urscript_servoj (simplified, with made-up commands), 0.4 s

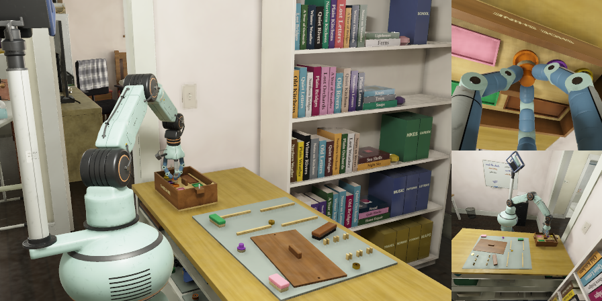R joints 38 49 75 7 49 -35, 487 -386 910, 6 -1 -100, 99 -13 6, 14, tips 0 -13 146, 14 8 147, -13 8 146. Torso joints 304. Base. Camera -1361 248 1586, 87 -41 -28, -43 -90 -1
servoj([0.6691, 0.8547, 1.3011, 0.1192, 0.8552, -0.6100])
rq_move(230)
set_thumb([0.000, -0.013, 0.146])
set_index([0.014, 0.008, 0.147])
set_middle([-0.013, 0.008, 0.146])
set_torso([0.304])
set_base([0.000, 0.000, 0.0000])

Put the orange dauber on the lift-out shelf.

servoj([0.6693, 0.8672, 1.3089, 0.1241, 0.8298, -0.6149])
rq_move(254)
set_thumb([0.000, -0.006, 0.143])
set_index([0.003, 0.001, 0.141])
set_middle([-0.006, 0.003, 0.143])
